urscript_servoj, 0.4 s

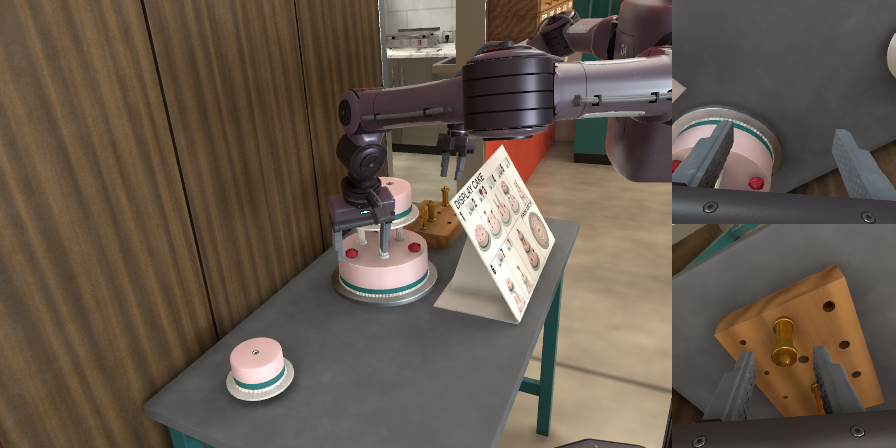R joints 91 71 -121 62 -55 27 31, 475 -559 135, 15 21 -97, -82 57 0, 44. L joints 99 39 -108 88 -63 10 80, 570 153 239, 13 -22 -97, 87 50 0, 77. Torso joints 837. Base. Camera 316 1022 696, 30 -86 -40, -95 -28 -10
servoj([1.5939, 1.2460, -2.1079, 1.0779, -0.9657, 0.4679, 0.5435]) # right
rq_move(153) # right
servoj([1.7267, 0.6866, -1.8800, 1.5346, -1.1007, 0.1747, 1.4039]) # left
rq_move(77) # left
set_torso([0.837])
set_base([0.000, 0.000, 0.0000])

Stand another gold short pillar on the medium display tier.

servoj([1.5770, 1.2340, -2.0999, 1.0788, -0.9512, 0.4635, 0.5685]) # right
